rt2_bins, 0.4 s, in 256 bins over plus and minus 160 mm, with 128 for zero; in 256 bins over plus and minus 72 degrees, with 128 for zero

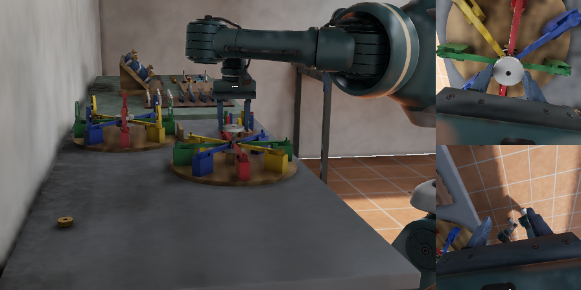R 499 -235 178, 1 0 -100, -46 -89 0, 69. L 496 180 115, 0 0 -100, 54 84 0, 57. Base. Camera -636 1100 427, 77 -59 -24, -61 -79 0

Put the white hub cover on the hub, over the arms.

0 128 128 128 128 128 128 95 128 128 121 127 128 128 147 128 128 128
